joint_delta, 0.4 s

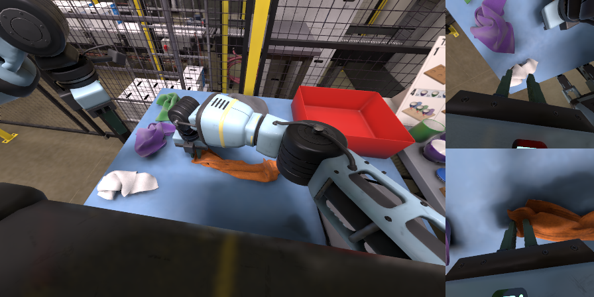R joints 104 -18 -94 54 -99 83 -108, 482 159 16, 0 0 -100, 1 -100 0, 16. L joints 112 66 -67 120 99 -107 15, 416 320 223, 0 -1 -100, -65 -76 1, 31. Torso joints 405. Base. Head 8 54. Camera 186 10 500, 57 9 -81, 15 -99 0

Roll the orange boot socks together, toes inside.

R498499497497498498500492 L500500500499500500499500 B500500500 E499500
